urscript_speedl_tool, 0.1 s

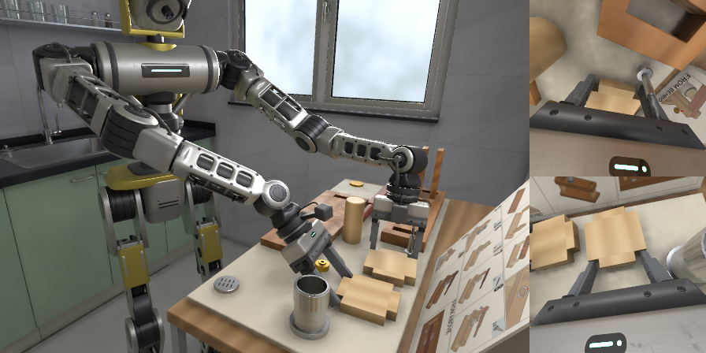R 145 394 542, 62 71 -33, -46 0 -89, 77. L 292 395 665, -9 98 -19, 91 0 -42, 77. Camera 421, 0 31 95, 100 -1 0

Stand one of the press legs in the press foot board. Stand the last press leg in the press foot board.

speedl(in_tool([0.000, 0.000, 0.000, 0.00, 0.00, 0.00]), a=5) # right
rq_move(77) # right
speedl(in_tool([0.000, 0.000, 0.000, 0.00, 0.00, 0.00]), a=5) # left
rq_move(77) # left
